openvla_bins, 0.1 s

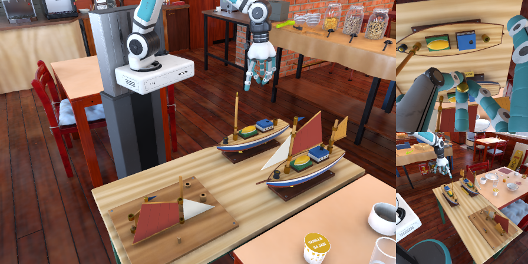R 252 -204 1135, 13 88 46, 87 12 -48, 6, tips 0 -11 146, 89 -29 145, 7 9 146, -6 8 146, -90 -29 145. Base. Camera 713, -2 -86 -51

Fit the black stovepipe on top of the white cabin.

137 140 138 129 122 128 0 128 128 128 128 128 128 128 128 128 128 128 128 128 128 128 128 128 128
